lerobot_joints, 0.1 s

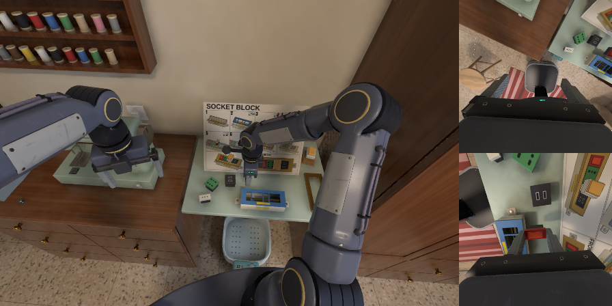R joints 15 40 17 102 -44 47 -40, 496 -226 872, 0 0 -100, 94 -34 0, 43. L joints -31 17 -9 97 -17 74 28, 439 121 1095, 0 0 -100, 0 -100 0, 110. Torso joints 534. Base. Camera 81 -23 1547, 62 -19 -76, -28 -96 1
{"right_j1.pos": 15.2, "right_j2.pos": 39.5, "right_j3.pos": 17.3, "right_j4.pos": 101.7, "right_j5.pos": -44.2, "right_j6.pos": 47.0, "right_j7.pos": -39.7, "right_grip.pos": 39, "left_j1.pos": -31.4, "left_j2.pos": 16.8, "left_j3.pos": -8.9, "left_j4.pos": 97.2, "left_j5.pos": -17.0, "left_j6.pos": 73.6, "left_j7.pos": 28.3, "left_grip.pos": 100, "t1.pos": 534.0, "forward.pos": 0.0, "left.pos": 0.0, "turn_left.pos": 0.0}

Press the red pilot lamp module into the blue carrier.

{"right_j1.pos": 14.1, "right_j2.pos": 35.0, "right_j3.pos": 17.4, "right_j4.pos": 109.3, "right_j5.pos": -44.7, "right_j6.pos": 45.2, "right_j7.pos": -35.4, "right_grip.pos": 30, "left_j1.pos": -31.3, "left_j2.pos": 16.9, "left_j3.pos": -8.9, "left_j4.pos": 97.2, "left_j5.pos": -17.0, "left_j6.pos": 73.6, "left_j7.pos": 28.3, "left_grip.pos": 100, "t1.pos": 533.7, "forward.pos": 0.0, "left.pos": 0.0, "turn_left.pos": 0.0}
